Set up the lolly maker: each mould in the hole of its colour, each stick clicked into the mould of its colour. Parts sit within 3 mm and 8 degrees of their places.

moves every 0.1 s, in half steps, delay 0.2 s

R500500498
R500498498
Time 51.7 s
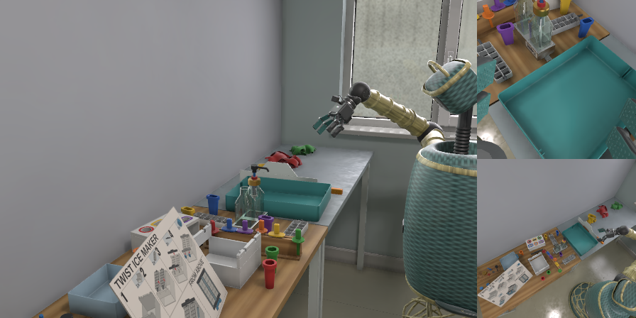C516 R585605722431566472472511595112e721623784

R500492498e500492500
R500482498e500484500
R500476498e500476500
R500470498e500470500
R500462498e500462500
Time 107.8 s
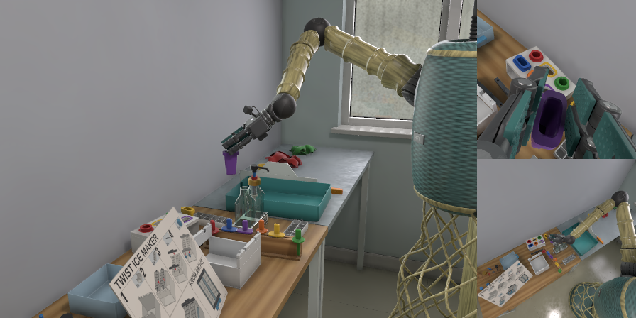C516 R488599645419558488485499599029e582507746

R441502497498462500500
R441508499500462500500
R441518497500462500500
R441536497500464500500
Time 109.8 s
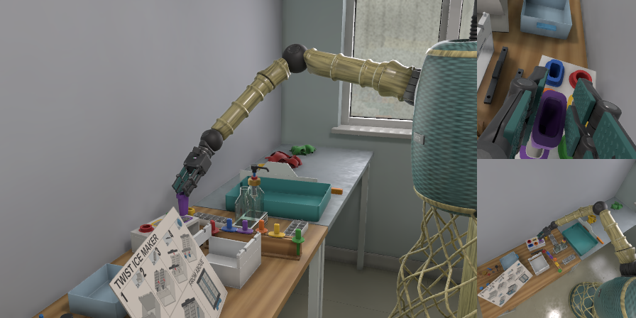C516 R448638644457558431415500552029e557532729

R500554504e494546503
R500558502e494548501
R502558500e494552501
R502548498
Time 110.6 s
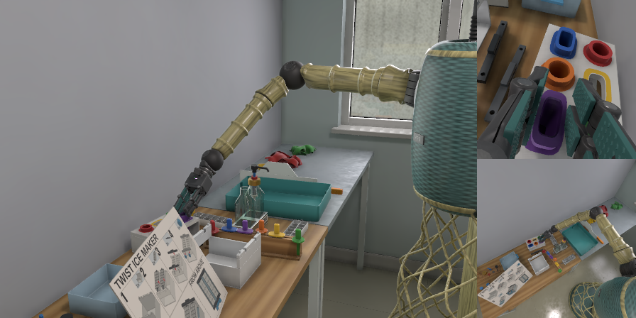C516 R448658645457558431415500552029e555549729

R500502500
hold
R500498498
hold
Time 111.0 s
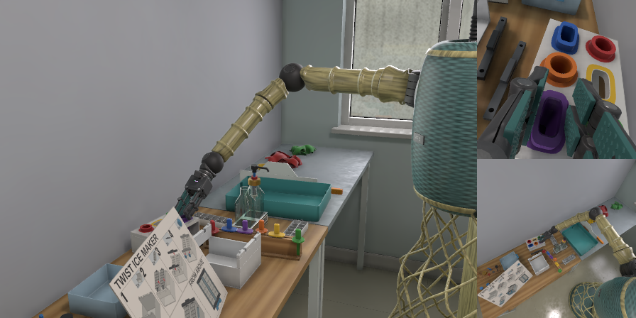C516 R448660645457558431415500552029e555550729

R502498500
R502498500
R502498498
hold
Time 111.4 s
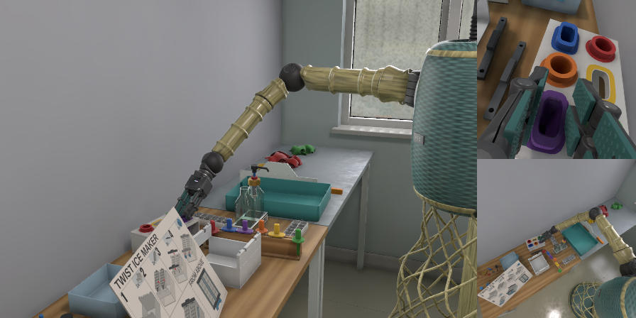C516 R448659645457558431415500552029e555550729

hold
hold
R502498500500500500510
R502498500500500500508
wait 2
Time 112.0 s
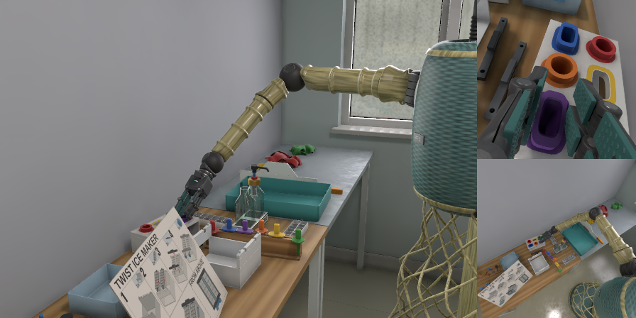C516 R449659645457558431415500552038e555550729

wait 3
R500500498
hold
R500500498
hold
hold
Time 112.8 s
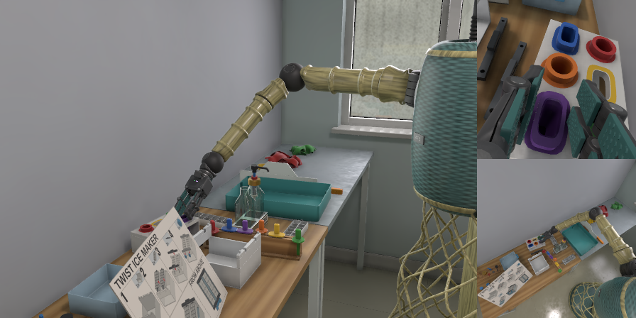C516 R448659644457558431415500552037e555550729

R502480504
R504464514500502500537
R509464541498504500500
R514478567496504502500
R512496587494506503500
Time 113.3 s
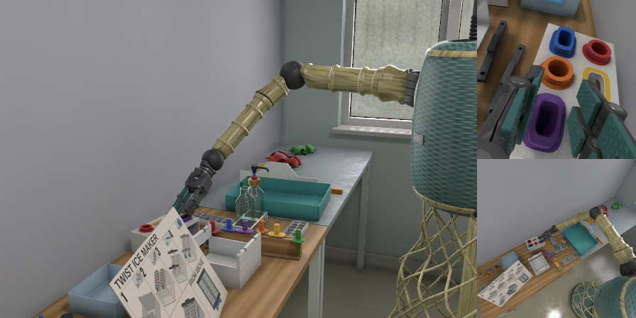C516 R449655647456558431415500553048e558546732

R511508591494506503500
R511514579496506502500
R509512563496504504500
R507506545496504502500
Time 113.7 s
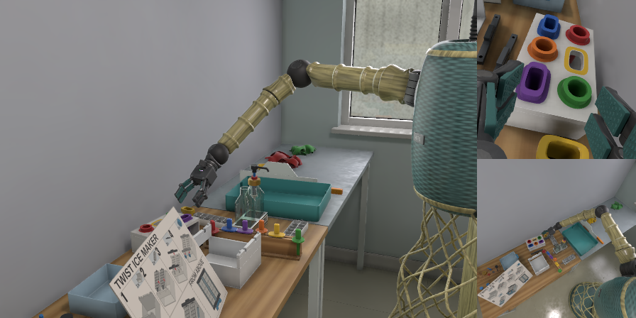C516 R451655666452554431418500557074e567549743

R505502530
R504502514
hold
hold
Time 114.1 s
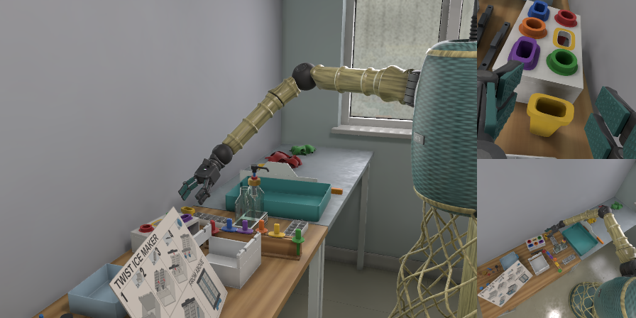C516 R453656675450552431419500559074e570551747

hold
R495506489
R487514479
R483520474
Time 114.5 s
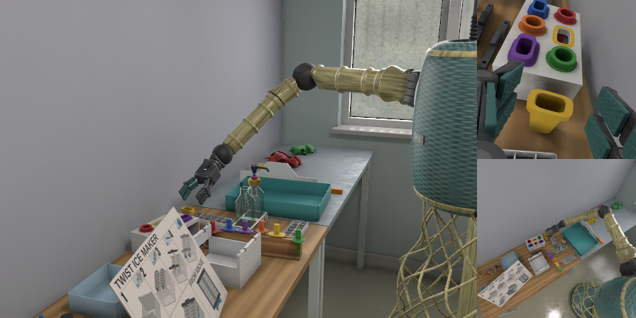C516 R453656675450552431419500559074e570551746

R483520476
R490516483
R495510489500502502500
R497506494
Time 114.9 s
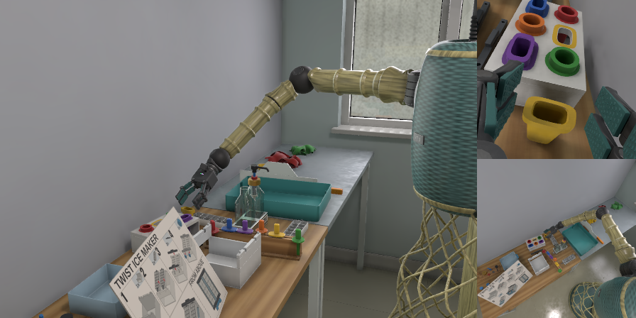C516 R449661670450552431419501559074e566555742

hold
hold
R502498498500500500476
hold
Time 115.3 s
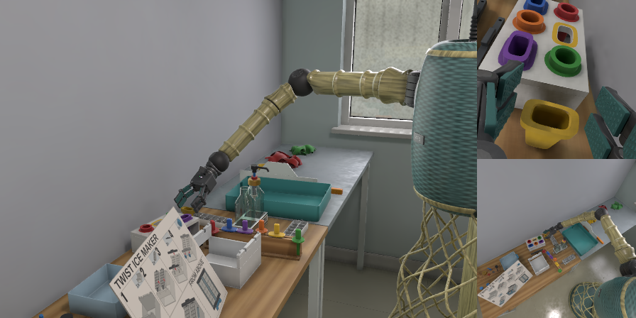C516 R449662669449552431420500559074e565556742

hold
R500498502
hold
hold
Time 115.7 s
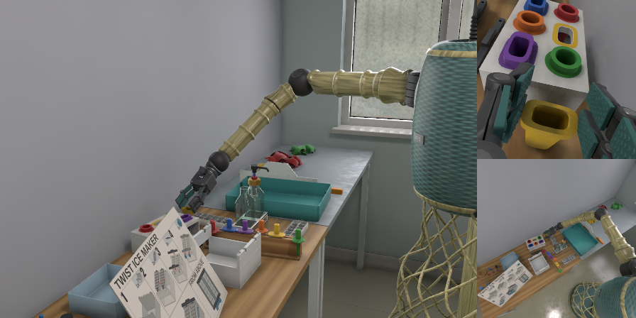C516 R449662669449552431420500559054e566556742

hold
R502478498
R500452498500502500500
R497424492502508500500
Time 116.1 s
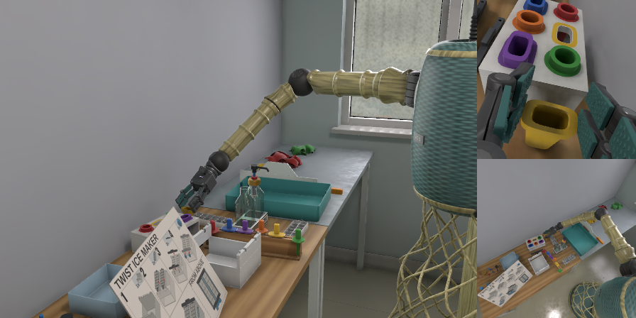C516 R449662669449552431420500559054e566555742

R492408483502516500500
R485406478500526500500
R481420474500534500500
R481440472500538500500
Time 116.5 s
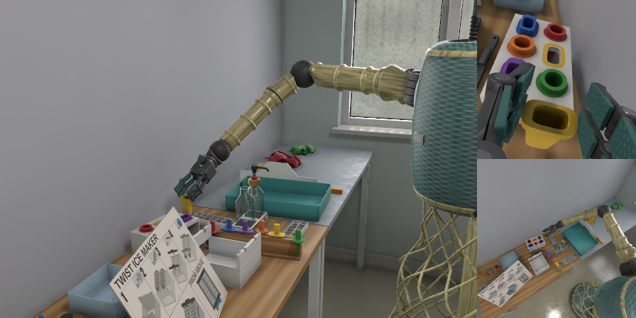C516 R447645667443552437425500567054e569543745

R480462470500538500500
R480478470500538500500e503550508
R479488472500538500500
R479494474500540502500
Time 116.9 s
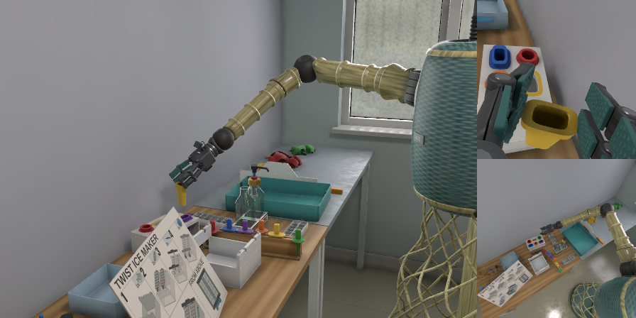C516 R443634661428553455447500585054e571547747

R483498472500540502500
R481500472500538502500
R480500470500538502500
R480502470500538500500
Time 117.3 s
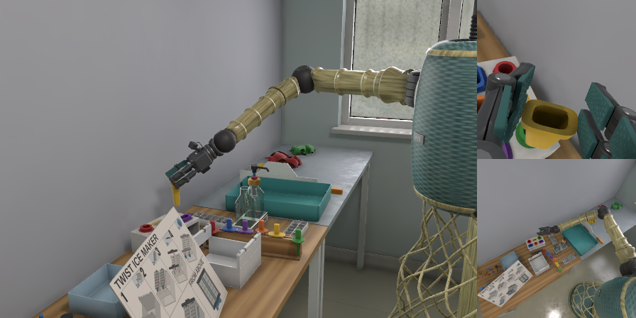C516 R438632656418553477473500596054e566556743

R482502470500538500500
R480500468500540500500
R480502470502540500500
R480504470502538500500
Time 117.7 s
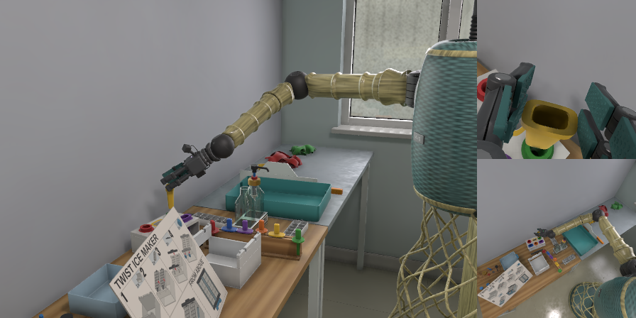C516 R434632650415552501501500600054e557560731

R480506470502538502500
R482510470500538502500
R482514470500538500500
R485516474502534500500
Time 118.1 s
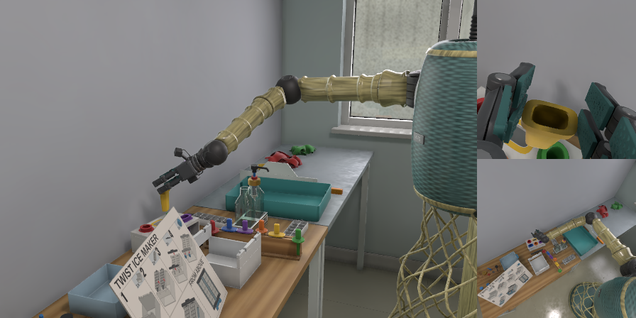C516 R430633644418552525530500595054e547563715

R487516477502528500500
R490514485500520500500
R495508491500512500500
R498504496
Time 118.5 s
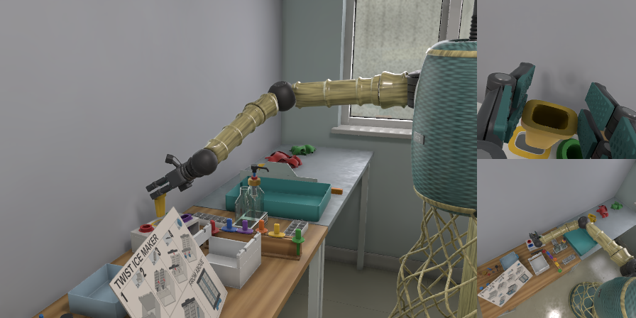C516 R427637639427552544551500586054e540567701

hold
hold
hold
hold
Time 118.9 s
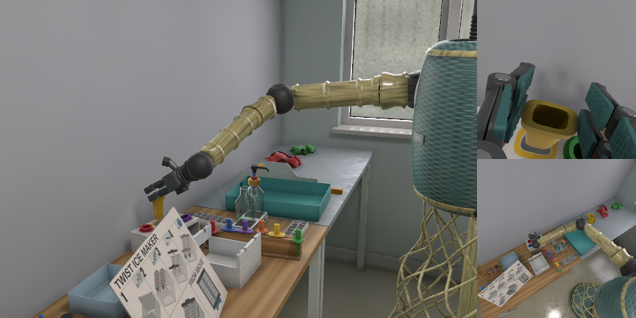C516 R426638638428552546554500584054e540567699

R502500502
R500500504
hold
hold
hold
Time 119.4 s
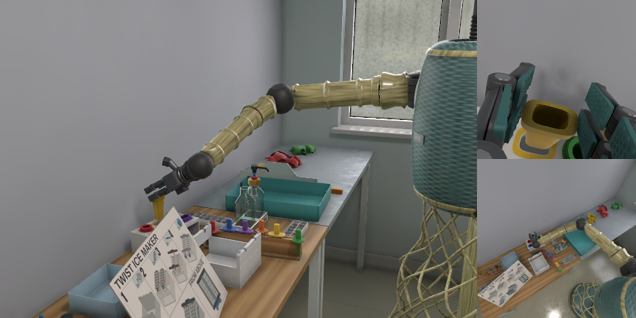C516 R426638639428552546554500584054e540567699

R502514498
R500530496
R500546498
R500554498500498500500
R500558500
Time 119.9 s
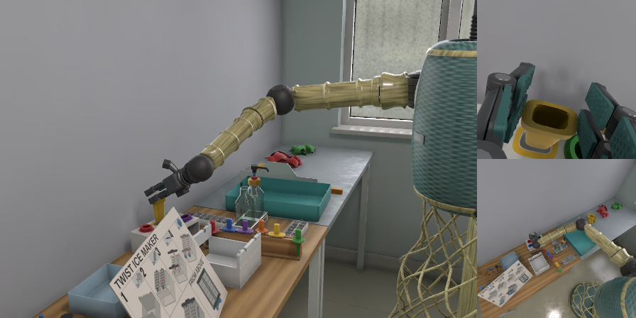C516 R426642638428552546554500584054e539570698

R502554500
R502544498
R502536498
R500524498
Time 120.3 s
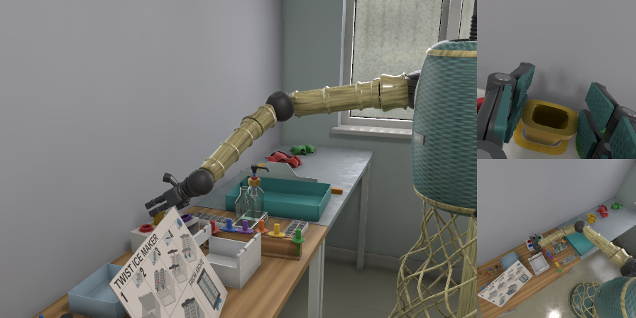C516 R426654638428552546553500585054e539576695

R500516498
R502510498
R502504502
hold
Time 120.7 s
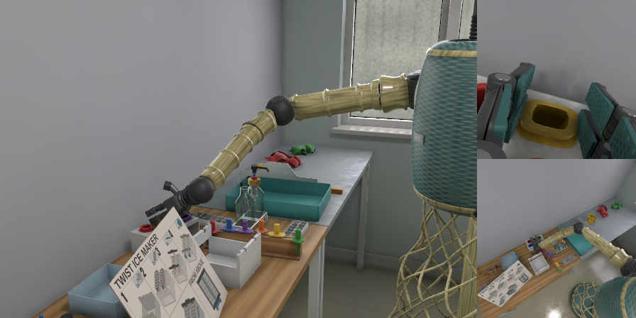C516 R426659638428552546553500585054e539578694

R500500500
R500500498500500500510
R500500500500500500509
hold
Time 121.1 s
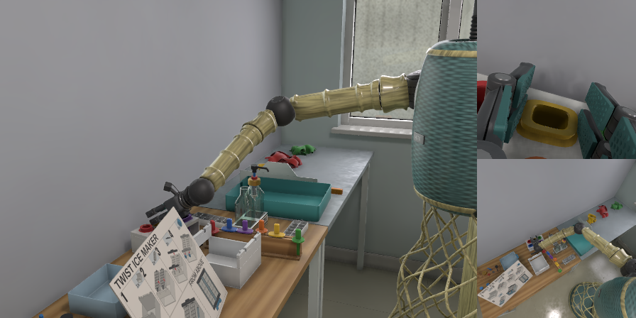C516 R426660638428552545553500585054e539578694

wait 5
R502498498
hold
hold
R500500498
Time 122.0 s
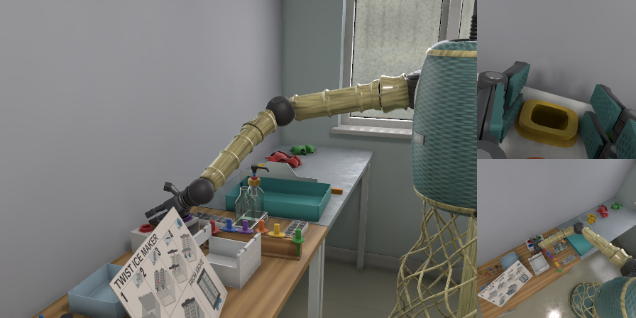C516 R426660638428552545553500585063e539578694

hold
R502498498
R506482497500502500500
R515466494500504498500
R542464483495510493500
R570470476490518487485
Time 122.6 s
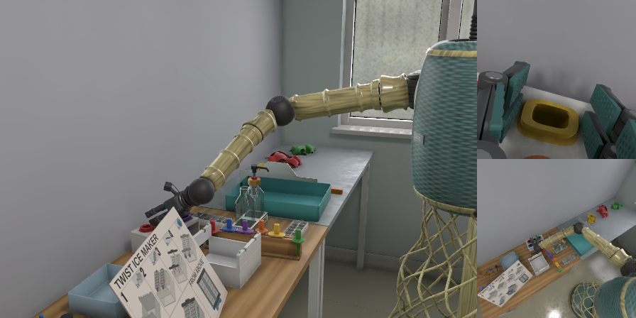C516 R427657638428552546554500584063e539576695

R585478470488524483500
R591484469488528481500
R593488467486528480500
R595490467486528480500
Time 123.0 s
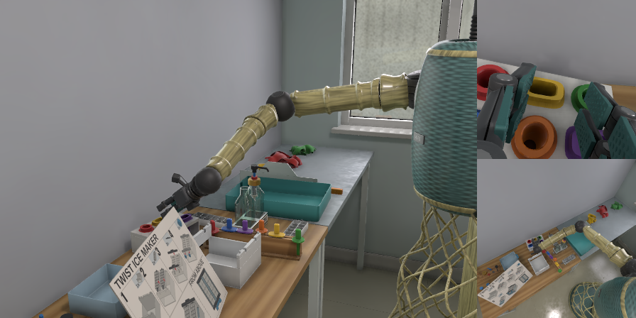C516 R442652633440562551565500576048e540574697

R593492469487528479500e502512500
R589496469488526481500e502522496
R575502473490522483500
R562504479492518485500
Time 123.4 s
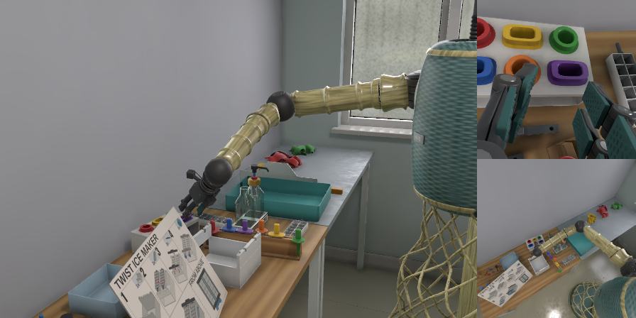C516 R462650626461575553578497562048e540576698

R544506483495514489500e500504496
R529504489495510495500e498494496
Re498492498
R504500500500502498500
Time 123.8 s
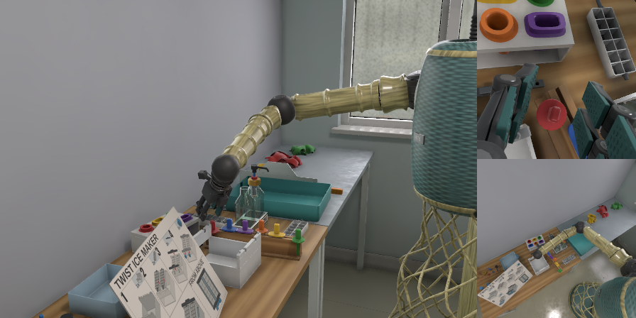C516 R474651622473581553585493553048e540577697

R502502498
hold
R500500500
hold
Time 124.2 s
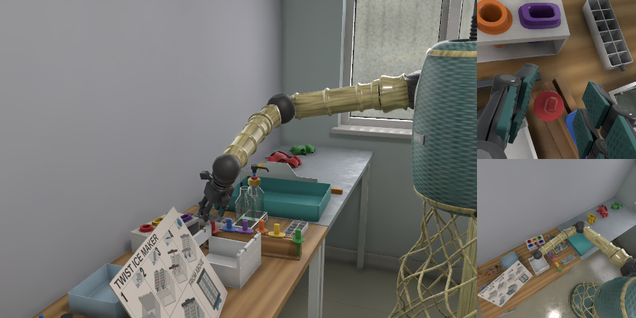C516 R475651621475581553585493552048e540577697

hold
R500500502
hold
hold
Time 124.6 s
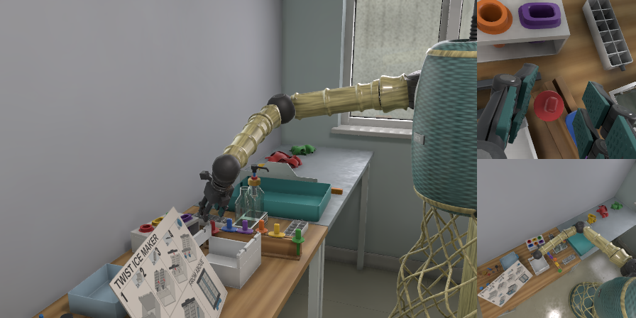C516 R475651622475581553585493552048e540576697

hold
R497514506500498500478
R494528515
R494536519500498500500
R492536517
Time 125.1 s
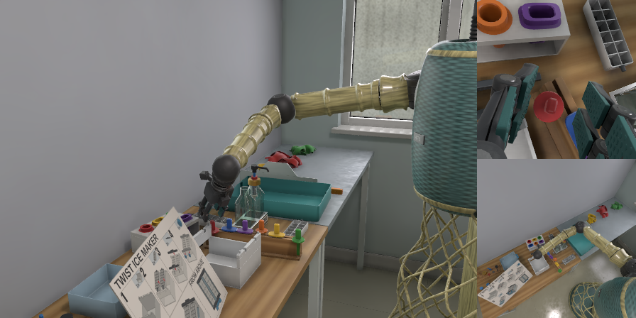C516 R475653623475581553585493552042e541578698

R493528511
R495520509
R499510506
hold
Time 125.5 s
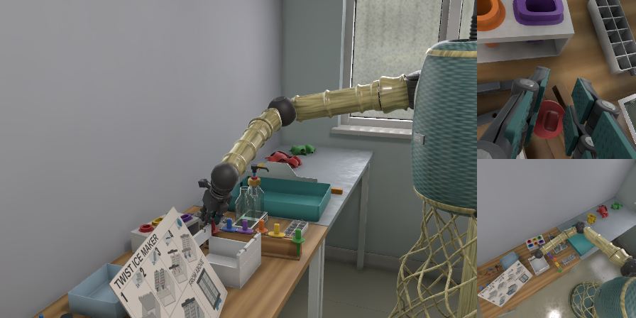C516 R473660626474581552585493553026e541580698

hold
R502500498500500500474
hold
hold
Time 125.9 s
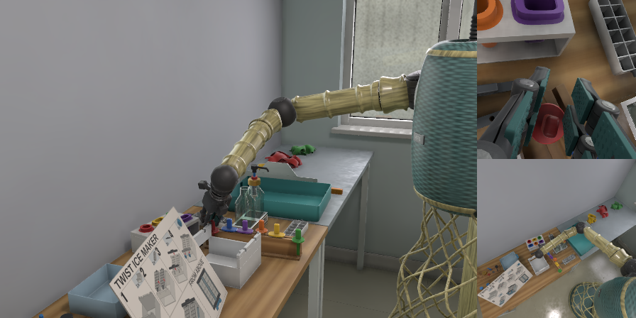C516 R473661627474581552585493553026e542580699

R500498500
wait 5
R500500498
hold
hold
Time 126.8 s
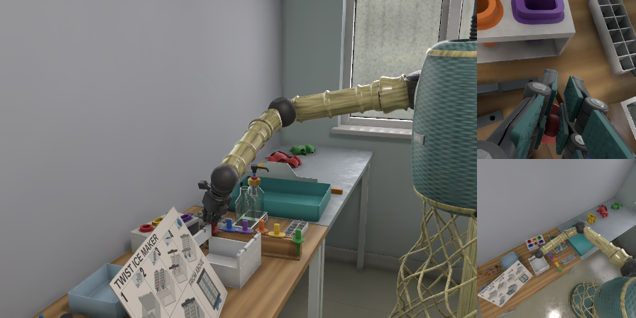C516 R473661627474581552585493553011e542580699

hold
R502478498
R500454496
R497426492
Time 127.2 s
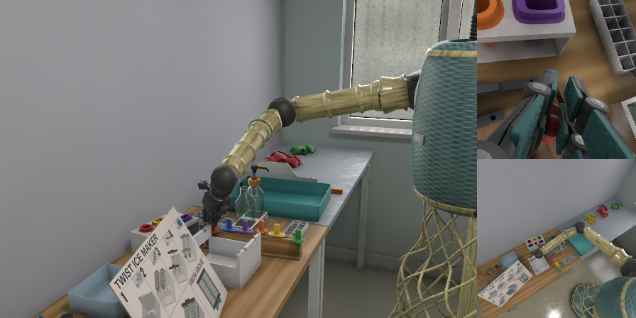C516 R473659627474581552585493553011e541579699

R497410490500498500500e497462508
R491406491500492500500
R483420492500486498500
R473450493500476498500
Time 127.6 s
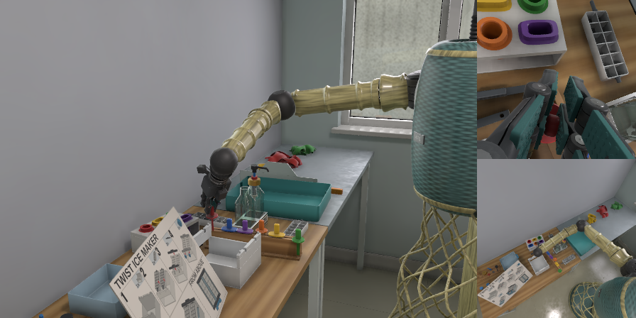C516 R472642625472581551583493555011e541571701

R465480496498468498500
R464494498498464500500
R463496496498462500500
R463498494498462500500
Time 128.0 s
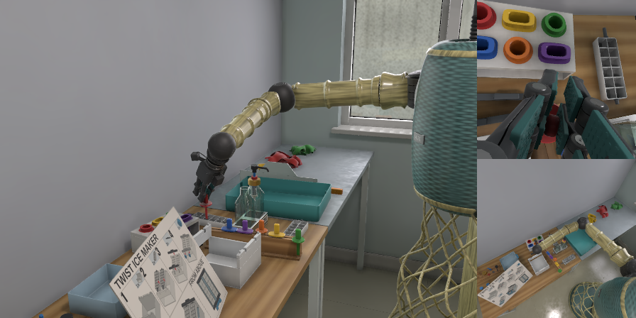C516 R465635624464582544569493572011e541565703

R463498496498462498500
R464498498498462498500
R464500498496462500500e511504523
R464500498496462500500
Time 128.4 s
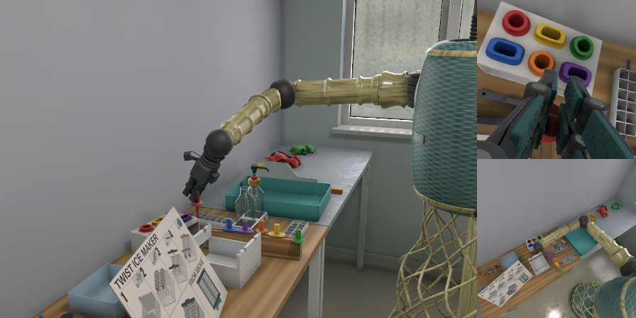C516 R457634623454583531546492588011e543563707

R463502496498462500500
R463502496498462500500
R465502494498462498500
R465502496498462498500
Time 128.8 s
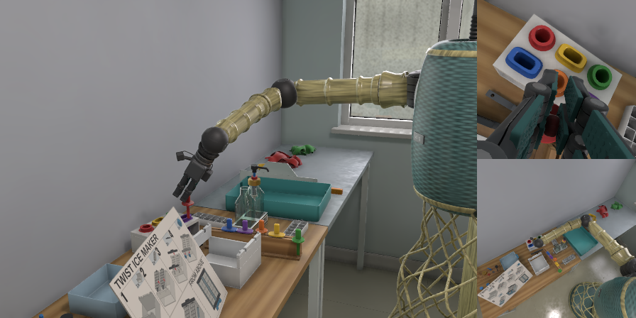C516 R449635623448584516520493598011e545563711

R465502496498462500500
R464504498496462500500
R465504496496462498500
R465504496498462498500
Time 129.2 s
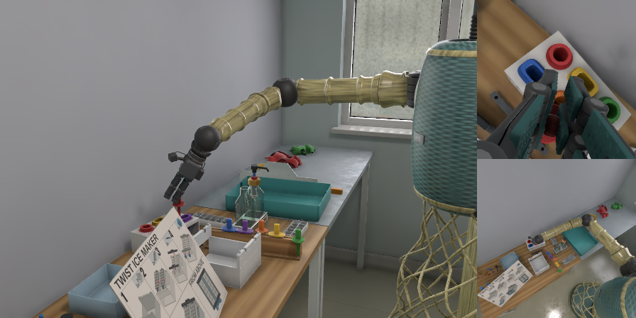C516 R441636622446584500491495599011e546563714

R463502496498462500500e502514502
R463502496498464500500
R465504496498464498500
R467504496498462498500
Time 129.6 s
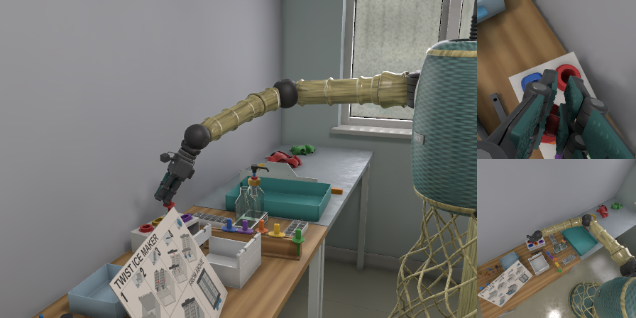C516 R433637621450585484464496593011e546565713

R465504496498462500500
R466504498498462500500
R465504496498462500500
R465502496498464500500
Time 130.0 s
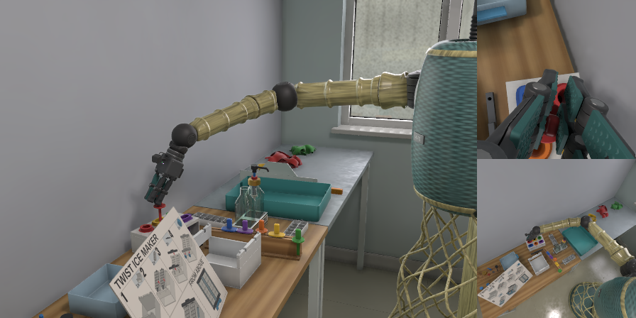C516 R425638621457585469439498579011e544568710

R467504496498466500500
R471502497500468500500
R477502497500474500500
R484500498500482500500
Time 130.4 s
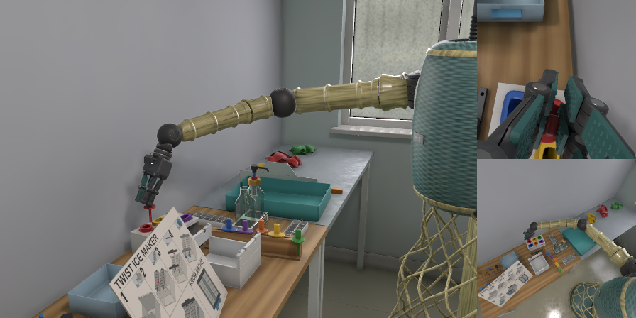C516 R418639620468585458421500561011e541573701

R490500499500488500500
R496498496
hold
R502500498
